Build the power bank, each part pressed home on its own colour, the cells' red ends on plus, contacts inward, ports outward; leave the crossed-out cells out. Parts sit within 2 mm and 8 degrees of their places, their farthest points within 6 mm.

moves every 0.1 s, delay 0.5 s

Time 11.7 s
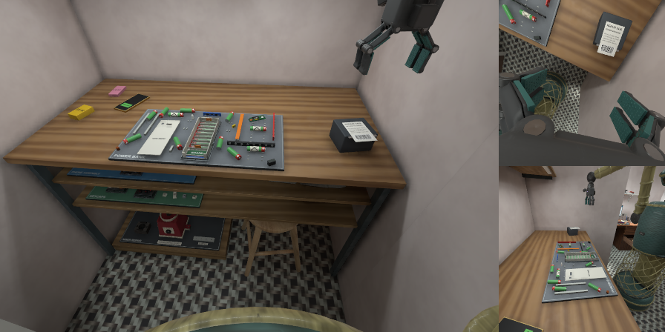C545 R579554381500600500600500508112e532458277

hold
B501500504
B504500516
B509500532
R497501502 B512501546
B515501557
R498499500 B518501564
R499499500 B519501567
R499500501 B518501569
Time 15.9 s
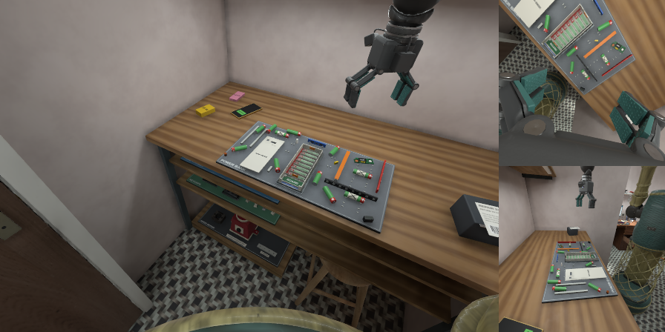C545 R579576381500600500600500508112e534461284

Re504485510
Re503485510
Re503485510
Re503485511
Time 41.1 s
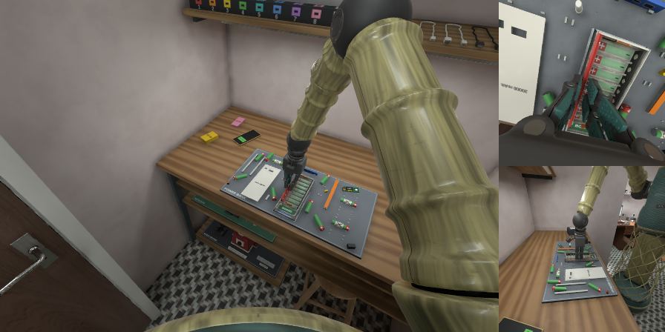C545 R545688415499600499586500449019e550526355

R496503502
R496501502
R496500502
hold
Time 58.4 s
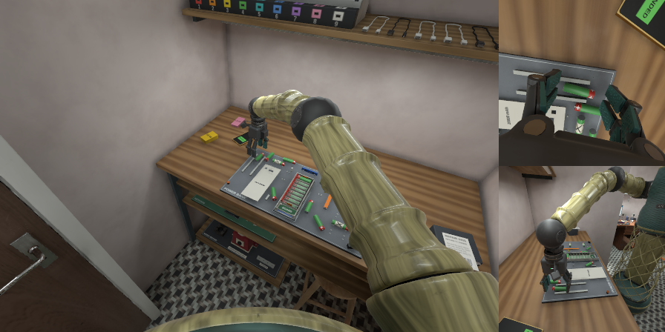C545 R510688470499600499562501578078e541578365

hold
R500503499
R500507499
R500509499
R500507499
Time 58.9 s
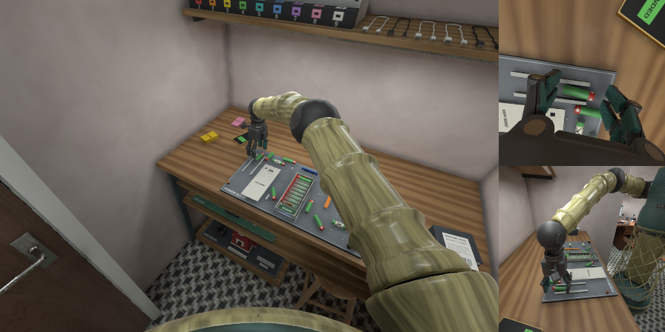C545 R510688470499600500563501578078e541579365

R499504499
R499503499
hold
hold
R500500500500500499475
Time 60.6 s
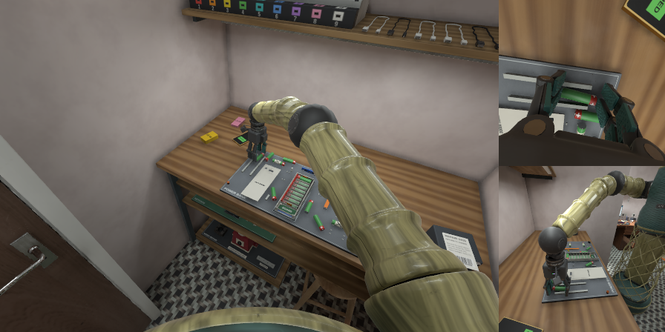C545 R510693469500600500563500578064e540583365

R520482479499480500500
R525492473499475500500e534461497
R527497471499472500500
R528499470499471500500
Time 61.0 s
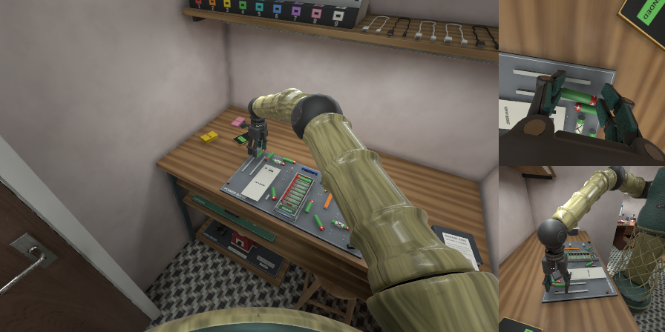C545 R510685469500600500561500579064e541576365

R527499470499472500500
R527499470499472500500
R528499471500471500500
R528500471499471500500
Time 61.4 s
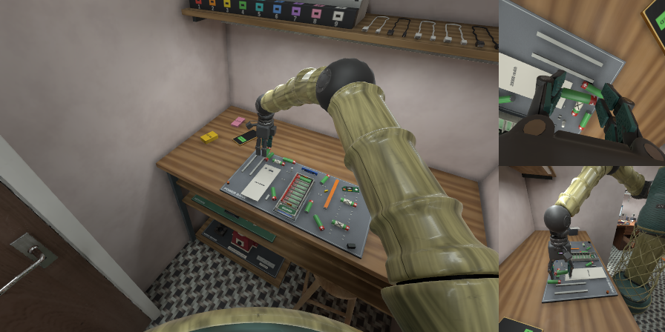C545 R519678459500600501533500594064e551557364

R527500471499472500500
R527499471499472500500
R527499470499472500500
R527499470500472500500e539491487
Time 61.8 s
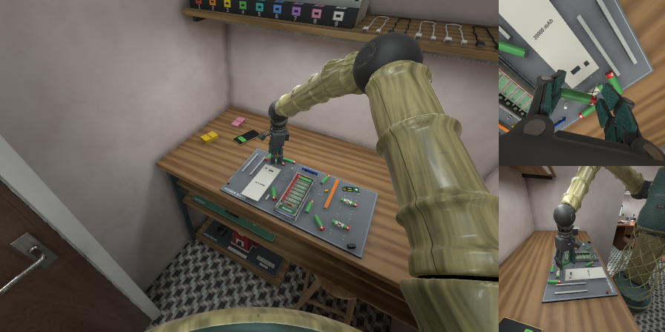C545 R531678446500600501489499599064e567545361

R527500471499472500500
R525503475499475500500
R520508479499480500500
R511513487500488500500
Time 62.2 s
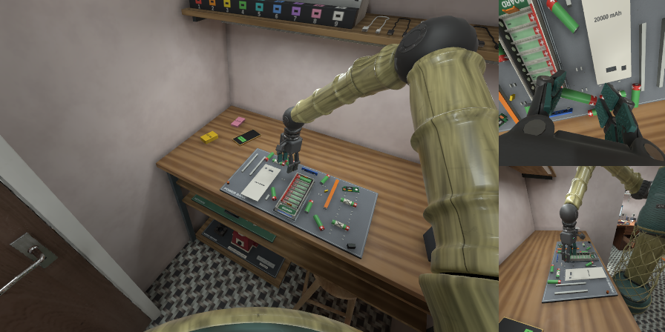C545 R544678434499600500447499585064e583537357

R504515494500495500500
R501511498
R500505500
R500501500
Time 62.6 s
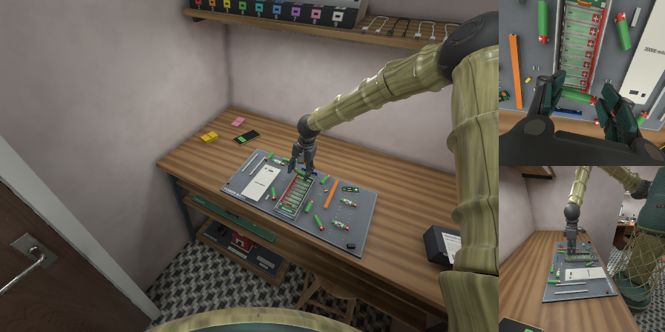C545 R555679422499600500418499557064e599535351

hold
hold
hold
hold
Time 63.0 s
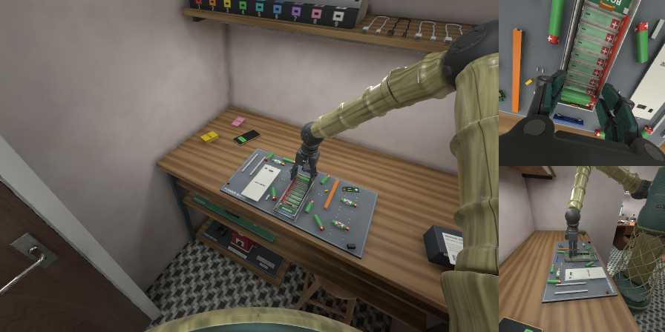C545 R558684419499600500414499551064e603537351

R499500499500499499500
R499501498
R500505499
R500508499
R500508500
R500505500
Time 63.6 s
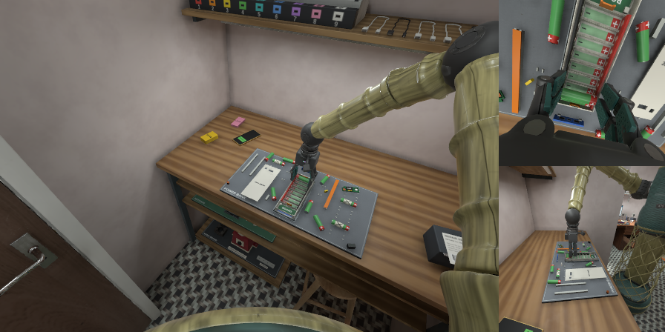C545 R558685419499600500414499551064e602538351

hold
R499500499500500500510
R499500500500500500506
hold
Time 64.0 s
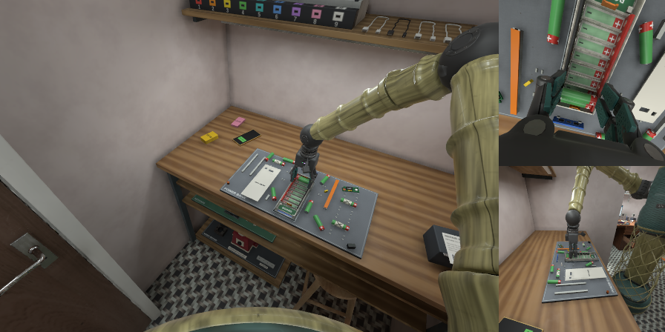C545 R558687419500600500413500550064e602539352

R500499500
hold
hold
hold
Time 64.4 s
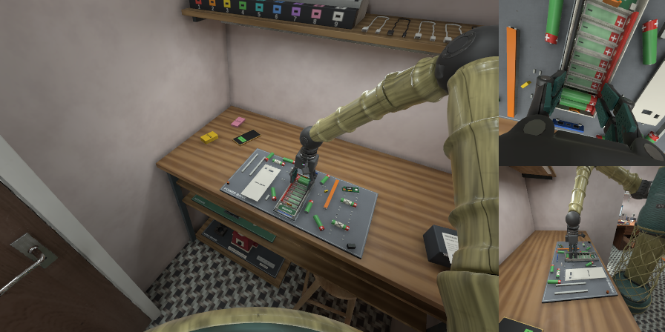C545 R557688419499600500413500550064e601540353

R500497500498500501500
R500495500497500502500
R500494501497500503500
R500494500496500502500
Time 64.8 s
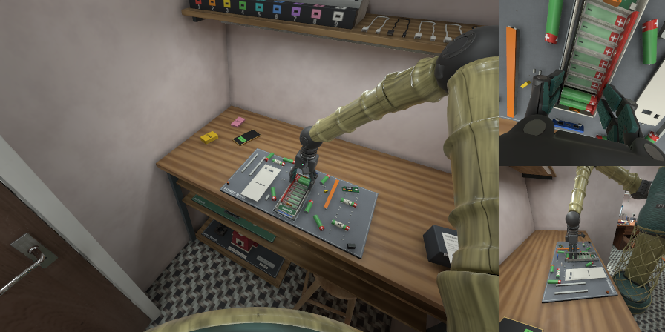C545 R557688419499600500413500550070e601540353

hold
R499499500
hold
R499499500500500501461
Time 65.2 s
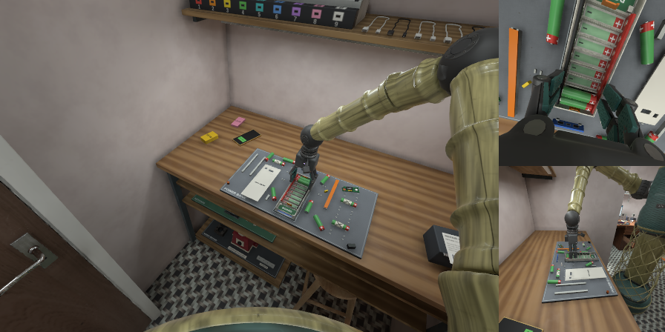C545 R558687419498600497413500550070e603541352

hold
hold
hold
hold
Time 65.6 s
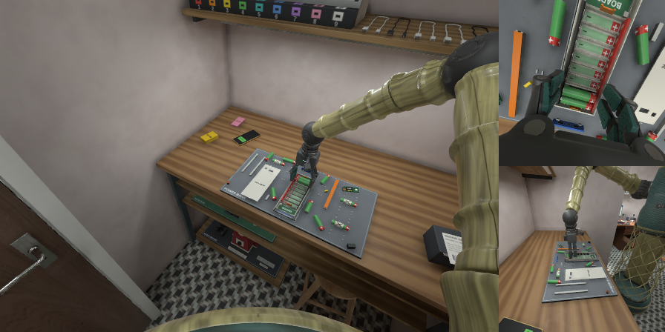C545 R558686419496600494413500550070e605542352

hold
R500502500
R500505500
R500507500
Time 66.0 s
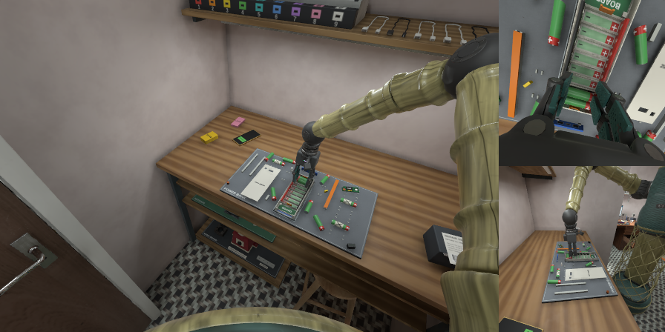C545 R557686419495600494413499550032e605542352

R499507499
R499508499
R499511499
R499512499
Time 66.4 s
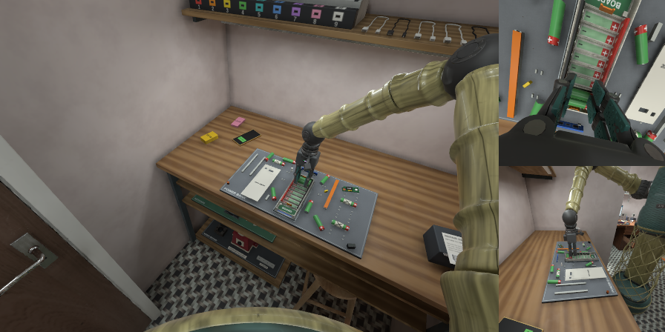C545 R558686420495600494413499550031e606542352

R500512499
R500514499
R500514499499500500500
hold
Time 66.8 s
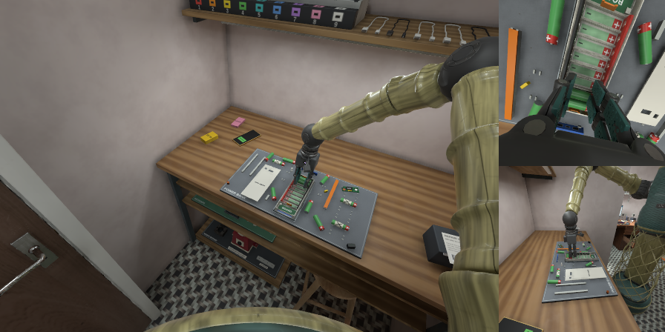C545 R558689420496600494413499550031e605544353

hold
R500508499
R500501499
R499488501499502501500
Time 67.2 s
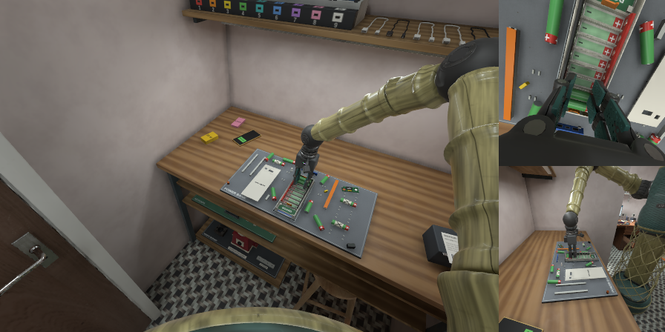C544 R558689421497600495413500550032e604544354

R497475504499505501500e505488494
R491473511500511500500e496489498
R485483519501519499500
R480494526500524499500
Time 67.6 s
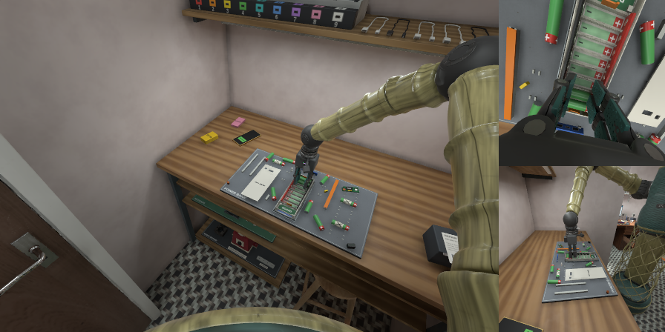C545 R558689420497600495413500550031e604544353

R479501530500526499540
R480503529501527499540
R481501528502528499540
R480501528501528499524
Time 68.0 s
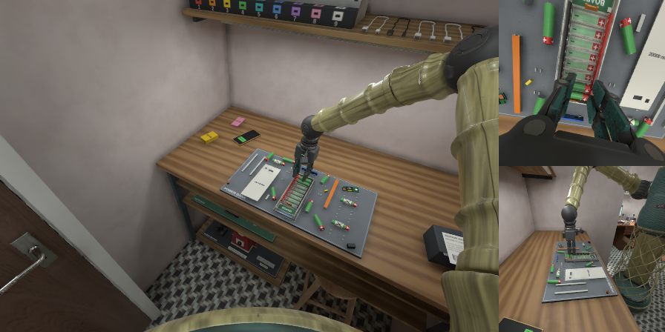C545 R555680424495600495421499561031e604539352

R479502529501527499500
R479503529501527498500
R480503529501527498500
R480501529501527499500
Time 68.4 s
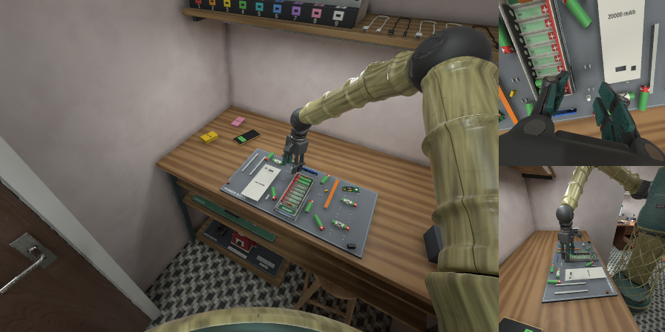C545 R546680436495600497451500587067e591541356

R480502528500527499500
R480502528500527499500
R480503528501526499500
R481505527501525499500
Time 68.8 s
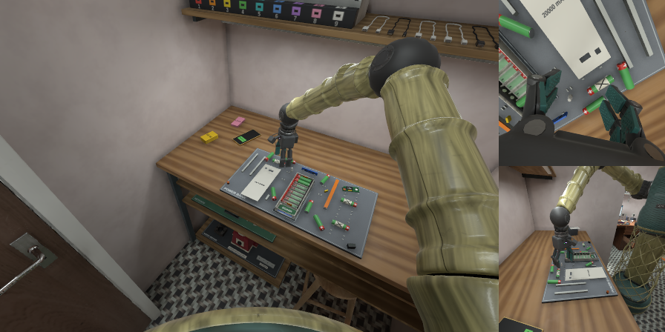C545 R537681448497600499492501600078e576546361

R484508523500522499500
R489512515500514499500
R495514507501507499500
R499510503501503500500
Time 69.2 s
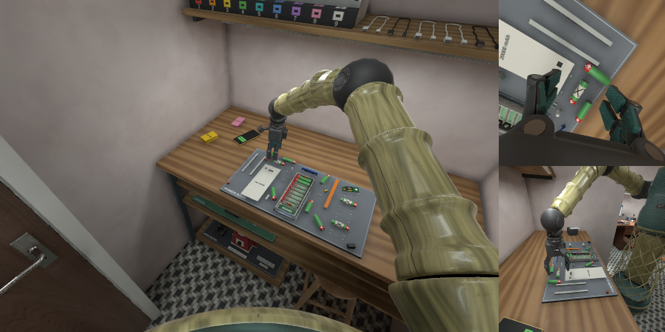C545 R529682461498600499533501594078e561557364

R500504501
hold
hold
hold
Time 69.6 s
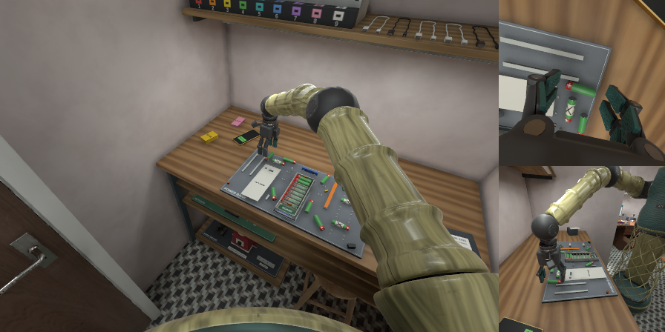C545 R522686469499600499558501581078e549572366

hold
hold
hold
R499503499
R500507499
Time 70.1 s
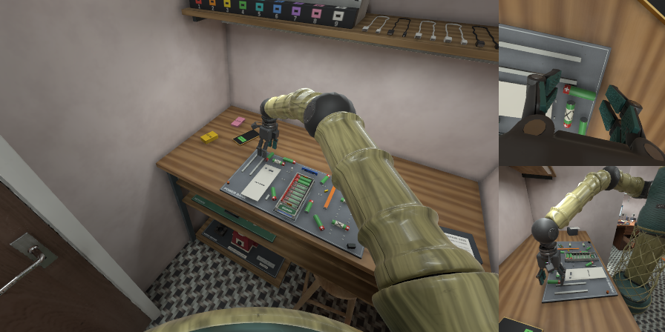C545 R522688470499600500559501581078e548576366

R500509499
R500508500500501500500
R500505500
R500503499
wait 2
